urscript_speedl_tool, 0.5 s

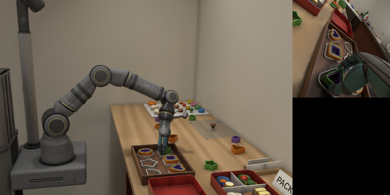R 79 508 1186, -2 100 0, -32 -1 -95, 40, tips 13 12 104, 18 65 105, 3 64 105. Base. Camera 547, 0 24 97, 100 -1 0

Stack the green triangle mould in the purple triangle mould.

speedl(in_tool([0.001, 0.000, 0.009, 0.00, 0.00, 0.00]), a=5)
rq_move(174)
set_thumb([0.000, 0.000, 0.000])
set_index([0.000, 0.000, 0.000])
set_middle([0.000, 0.000, 0.000])
set_base([0.000, 0.000, 0.000])
